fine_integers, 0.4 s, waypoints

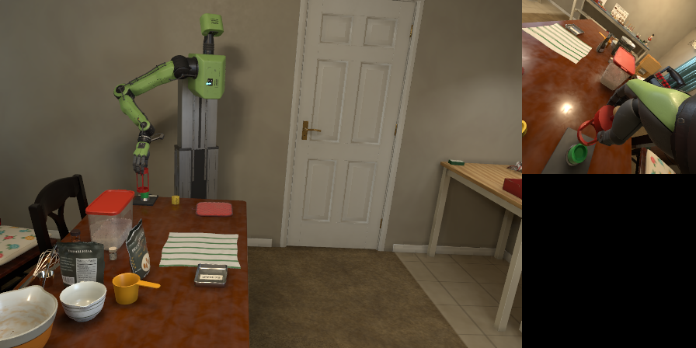R 300 -430 188, 2 -3 -100, 87 -50 3, 51, tips 15 15 124, 21 80 126, 4 82 126, -12 76 121. Base. Camera 2306 -872 773, -84 47 -28, 47 88 6
30037,-43032,18842,26886,15598,113,5125,1532,1495,12443,2087,8044,12562,397,8196,12573,-1231,7611,12143,0,0,0

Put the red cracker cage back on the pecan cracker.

27400,-41743,18671,21538,22687,-306,3722,1625,3565,12109,2012,6802,12425,458,7273,12417,-1224,7538,12134,0,-5,1
